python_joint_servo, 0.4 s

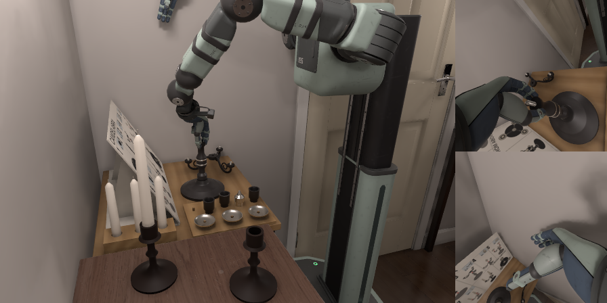R joints 170 -1 14 95 38 -50 67, 516 -205 539, 32 33 -89, 20 -94 -28, 81, tips 13 -10 103, 18 89 104, 3 90 105, -11 90 102. L joints 110 -2 29 85 -12 -36 -97, 433 -43 165, 0 0 -100, 46 89 0, 23, tips 15 -20 104, 20 -56 105, 5 -57 105, -8 -34 50. Torso joints 806. Base. Camera 515 883 515, -16 -91 -38, -98 18 -1
right.servo_j([2.973, -0.024, 0.244, 1.662, 0.662, -0.874, 1.178])
right.gripper.move(0.081)
right.move_thumb(0.013, -0.010, 0.103)
right.move_index(0.018, 0.089, 0.104)
right.move_middle(0.003, 0.090, 0.105)
right.move_ring(-0.011, 0.090, 0.102)
left.servo_j([1.928, -0.030, 0.499, 1.492, -0.212, -0.625, -1.686])
left.gripper.move(0.023)
left.move_thumb(0.015, -0.020, 0.104)
left.move_index(0.020, -0.056, 0.105)
left.move_middle(0.005, -0.057, 0.105)
left.move_ring(-0.008, -0.034, 0.050)
torso.move(0.806)
base.move(0.000, 0.000, 0.000)

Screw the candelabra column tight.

right.servo_j([2.972, -0.023, 0.243, 1.661, 0.662, -0.875, 1.177])
left.servo_j([1.901, -0.078, 0.474, 1.380, -0.258, -0.795, -1.788])
left.gripper.move(0.009)
left.move_thumb(0.012, -0.032, 0.101)
left.move_index(0.019, -0.049, 0.103)
left.move_middle(0.005, -0.052, 0.103)
left.move_ring(-0.008, -0.035, 0.047)
